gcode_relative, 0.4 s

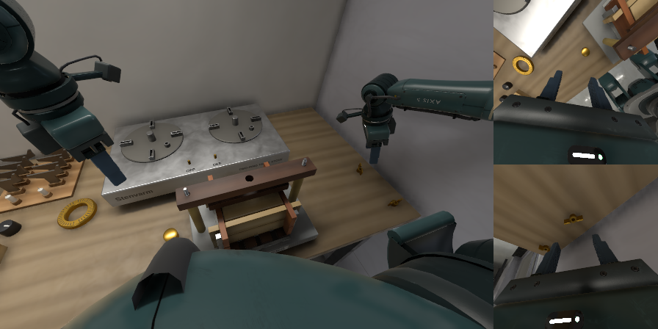R 396 -534 893, -18 -28 -94, 84 -54 0, 61. L 385 137 1065, 1 -1 -100, -84 -55 0, 50. Base. Head -18 48. Camera 104 -24 1317, 64 -21 -74, -31 -95 0

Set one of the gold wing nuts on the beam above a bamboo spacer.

T1 G91 G1 X-0.6 Y-1.1 Z-16.7 A-0.5 B0.1 C0.3 S61.3
T2 G91 G1 X20.2 Y94.7 Z-9.0 A-0.2 B-0.3 C13.8 S50.4
